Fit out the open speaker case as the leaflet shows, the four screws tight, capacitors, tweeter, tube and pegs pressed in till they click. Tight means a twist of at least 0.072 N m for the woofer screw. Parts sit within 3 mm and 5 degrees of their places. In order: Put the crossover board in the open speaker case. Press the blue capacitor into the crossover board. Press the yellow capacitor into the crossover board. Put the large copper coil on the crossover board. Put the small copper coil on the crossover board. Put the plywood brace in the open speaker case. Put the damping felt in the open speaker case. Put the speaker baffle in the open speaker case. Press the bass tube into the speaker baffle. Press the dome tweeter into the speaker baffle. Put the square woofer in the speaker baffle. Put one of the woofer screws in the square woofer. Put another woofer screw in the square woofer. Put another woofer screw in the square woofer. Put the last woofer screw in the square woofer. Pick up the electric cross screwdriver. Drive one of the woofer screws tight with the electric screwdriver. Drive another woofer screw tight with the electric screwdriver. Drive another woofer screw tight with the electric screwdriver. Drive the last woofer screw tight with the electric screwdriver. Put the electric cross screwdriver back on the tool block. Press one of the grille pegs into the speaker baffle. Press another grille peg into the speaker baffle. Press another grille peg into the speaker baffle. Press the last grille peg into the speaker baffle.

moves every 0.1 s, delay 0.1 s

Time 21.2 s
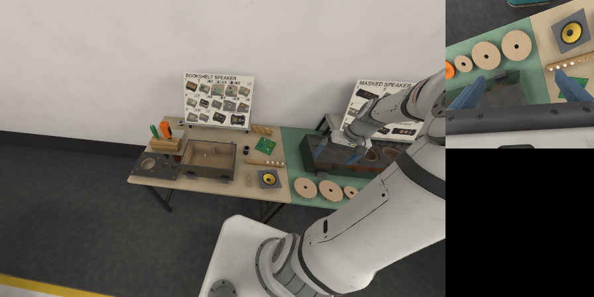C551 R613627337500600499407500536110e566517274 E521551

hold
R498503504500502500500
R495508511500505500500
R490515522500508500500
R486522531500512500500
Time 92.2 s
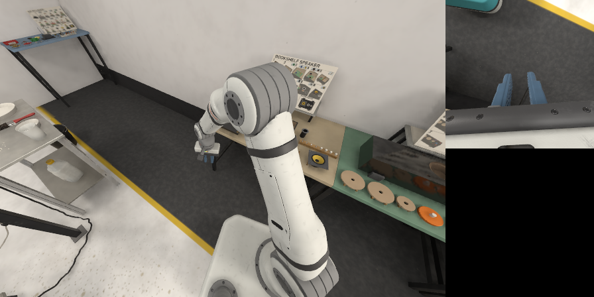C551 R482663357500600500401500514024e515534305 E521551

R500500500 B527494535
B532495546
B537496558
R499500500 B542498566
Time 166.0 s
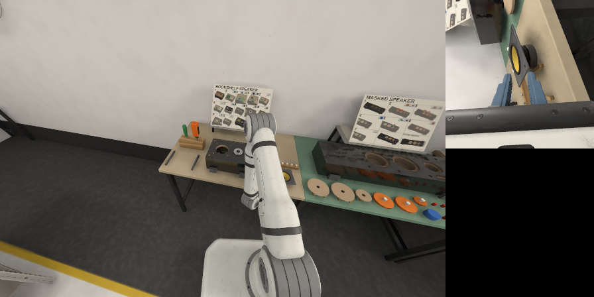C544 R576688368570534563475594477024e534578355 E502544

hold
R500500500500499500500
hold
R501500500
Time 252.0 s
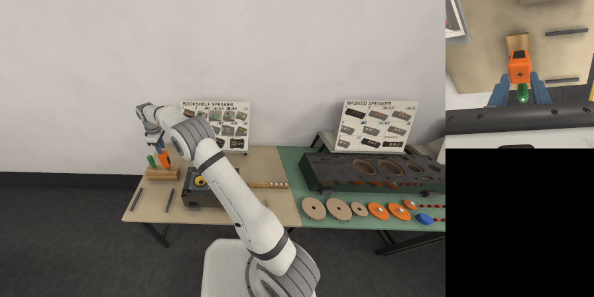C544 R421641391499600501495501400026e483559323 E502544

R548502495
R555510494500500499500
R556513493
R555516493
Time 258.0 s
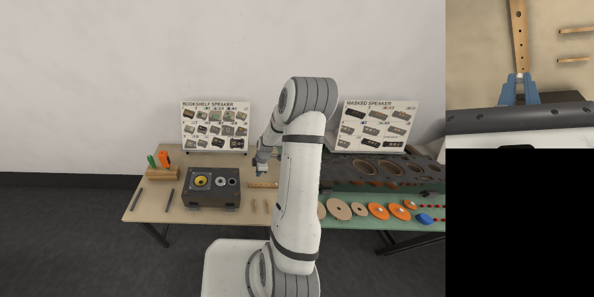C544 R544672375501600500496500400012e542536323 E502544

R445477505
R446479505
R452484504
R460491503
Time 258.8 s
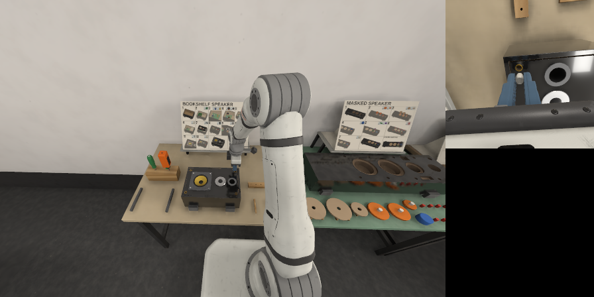C544 R516666378500600500496500400012e528534320 E502544

hold
hold
hold
R503506501
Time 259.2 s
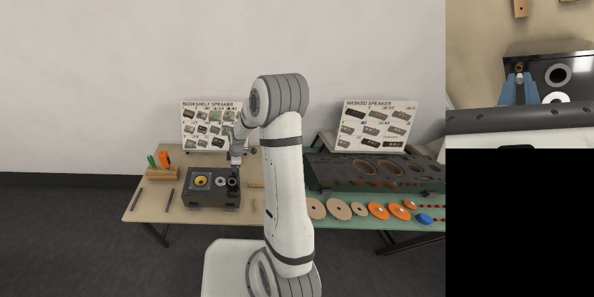C544 R517666378500600500496500400012e528534320 E502544

R506511501
R506514501
R502511501
R500506500
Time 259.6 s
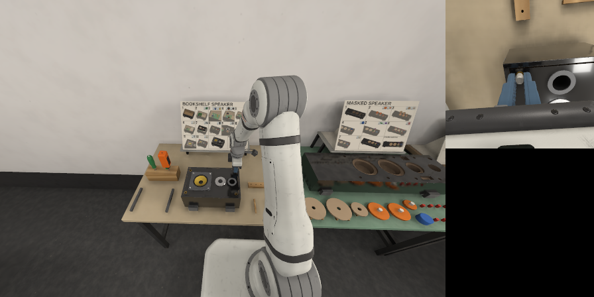C544 R518670378500600500496500400012e528536323 E502544

hold
hold
hold
R500505500
R500508500
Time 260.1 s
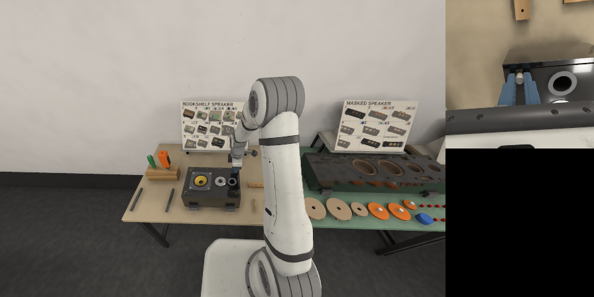C544 R518671378500600500496500400012e528537324 E502544

R500509500
R500510501
hold
hold
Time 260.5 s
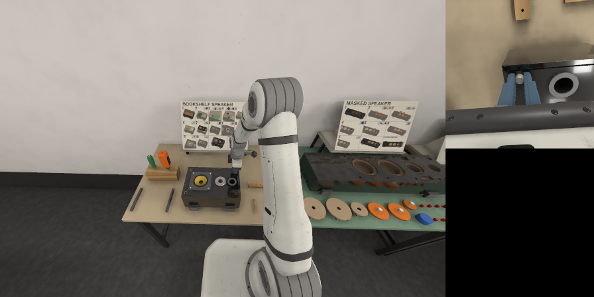C544 R518672379500600500496500400012e528537325 E502544

R500502500
R500498500
R500497500
hold
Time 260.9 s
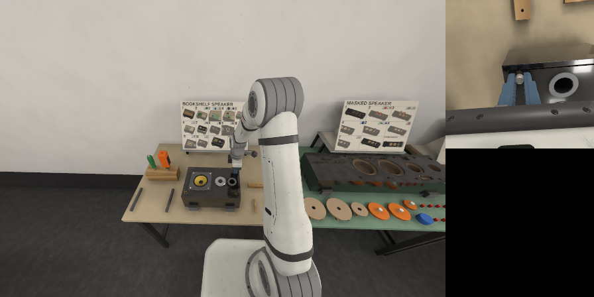C544 R518672378500600500496500400012e528537324 E502544

hold
R500500500
R500502500
R500502500
hold
R500501500
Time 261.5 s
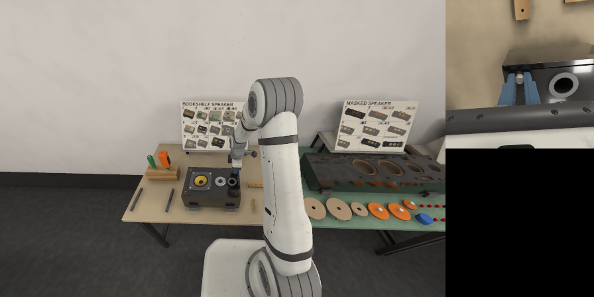C544 R518672378500600500496500400012e528537324 E502544

R500500500500500500514
hold
hold
hold
hold
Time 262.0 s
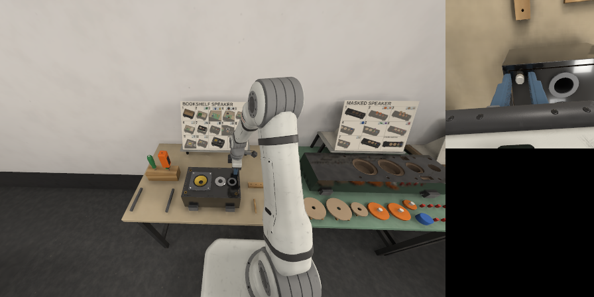C544 R518672378500600500496500400026e528537324 E502544

hold
R500490500
R501481500
R506476499
R514480498
R528490498
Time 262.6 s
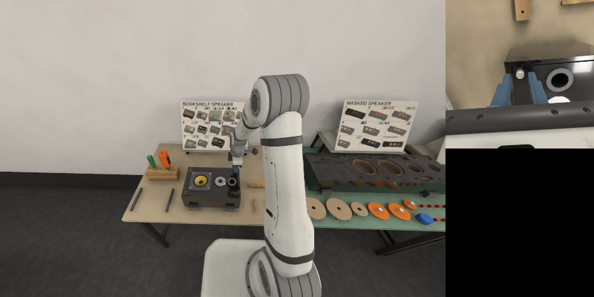C544 R520665378500600500496500400026e530533319 E502544

R542501497
R550511495
R553516495
R553520495
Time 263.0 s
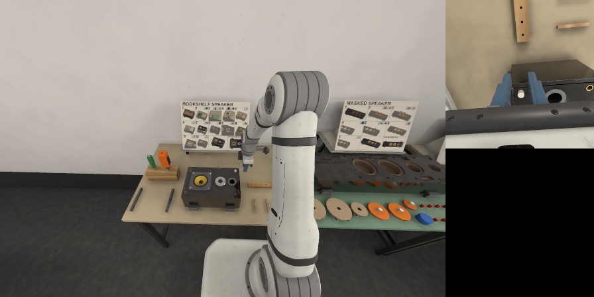C544 R536666376500600500496500400026e539533320 E502544

R553521496
R553521495
R553521495
R552522495
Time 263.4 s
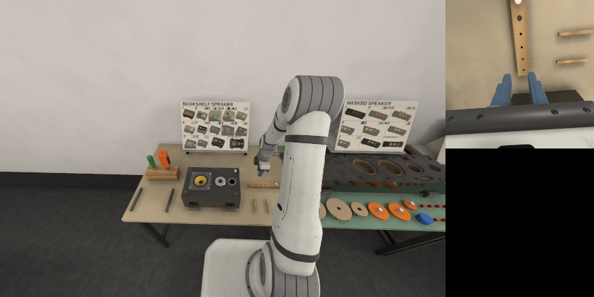C544 R557674374499600500496500400026e551538325 E502544

R551524496
R546524496
R539523496
R525521498
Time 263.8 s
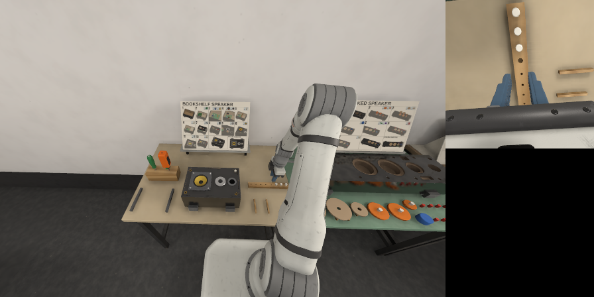C544 R577684373499600500496500400026e563545329 E502544

R512518499
R503511500
hold
hold
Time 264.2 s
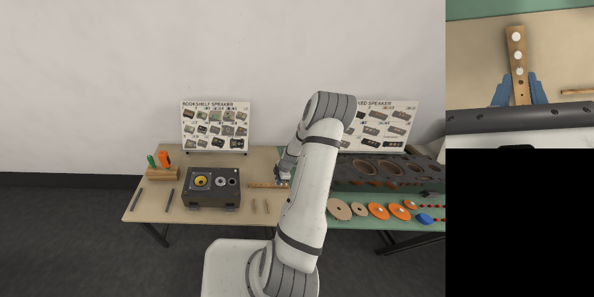C544 R581690372500600500496500400026e566548331 E502544

hold
R500509500
R499517500
R499520500
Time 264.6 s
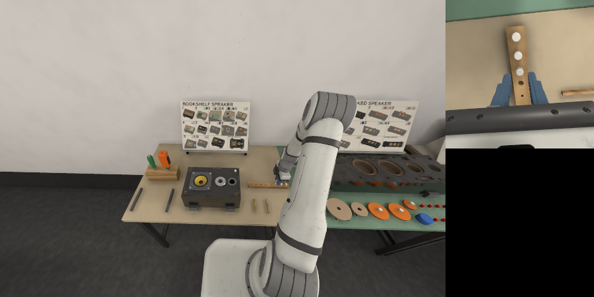C544 R581692373500600500496500400026e567551334 E502544

R499516501
R500509500
hold
hold
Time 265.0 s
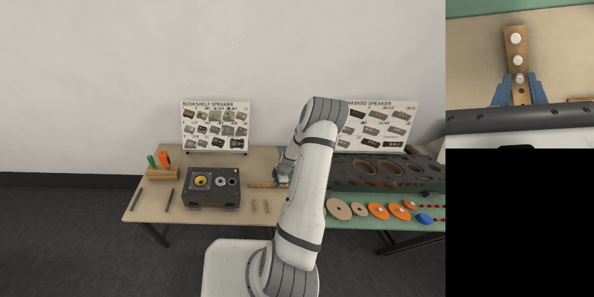C544 R581697373500600500496500400026e568554336 E502544

R500500499500500500474
hold
hold
hold
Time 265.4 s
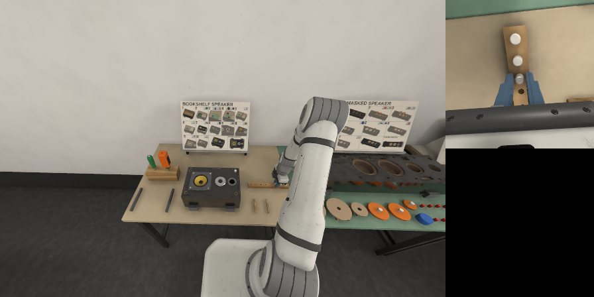C544 R581697372500600500496500400013e568554336 E502544

hold
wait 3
R500489500
R498478499
R489468495
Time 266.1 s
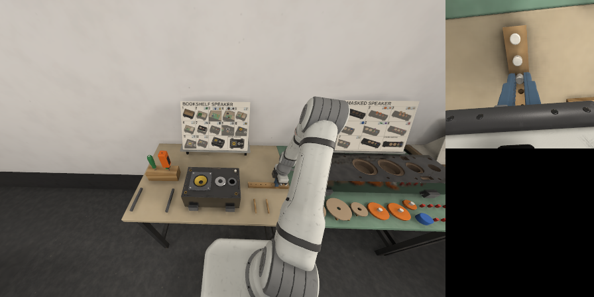C544 R581695372500600500496500400012e567551333 E502544

R477467489
R464468484
R455471480
R449475478
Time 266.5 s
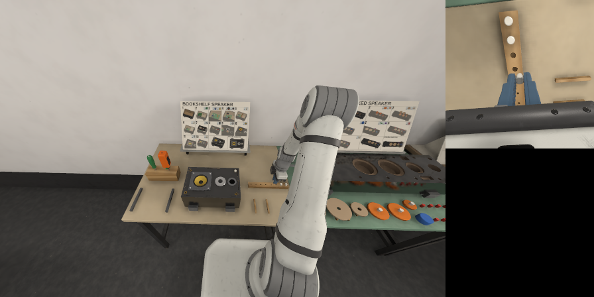C544 R571682368500600500496500400012e557539325 E502544

R447478477
R447480477
R447481477
R447481477
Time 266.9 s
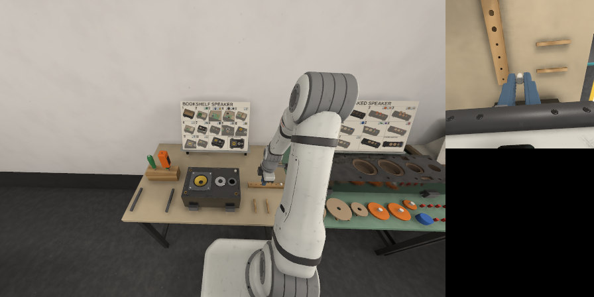C544 R550673359501600500496500400012e544530315 E502544

R447481476
R447482476
R448484477
R452488479
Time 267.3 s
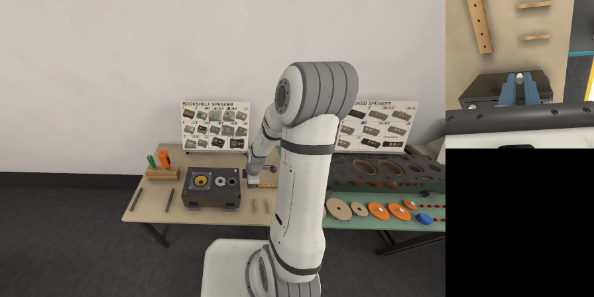C544 R529666349501600500496500400012e533524304 E502544

R460493483
R474502489
R487509495
R496509499
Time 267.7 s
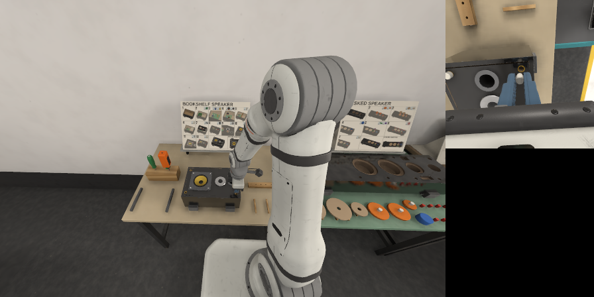C544 R515665343501600500496500400012e527523302 E502544

hold
hold
R500500500
hold
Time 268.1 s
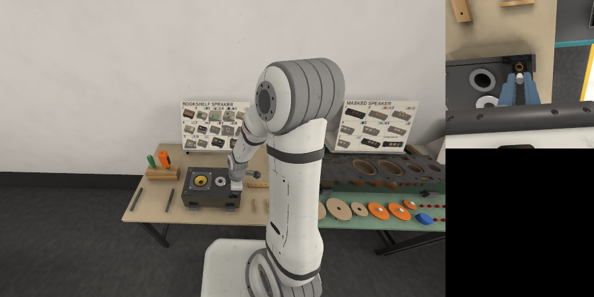C544 R515666343500600500496500400012e527524303 E502544

hold
R504505500
R508510500
R507513500
